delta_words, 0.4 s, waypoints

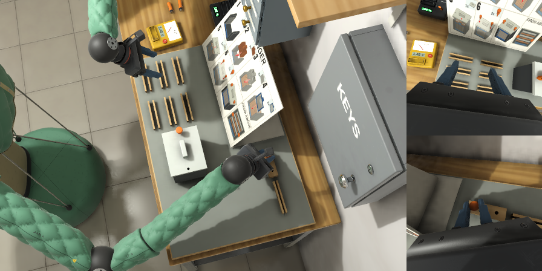R 170 1444 444, 54 72 43, 62 0 -78, 20. L -201 1308 716, 61 78 15, 23 0 -97, 69. Camera 1499, -3 94 34, 100 3 0

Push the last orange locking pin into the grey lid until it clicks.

R left 20 up 79 near 5 tipaway 0 close 20 L right 0
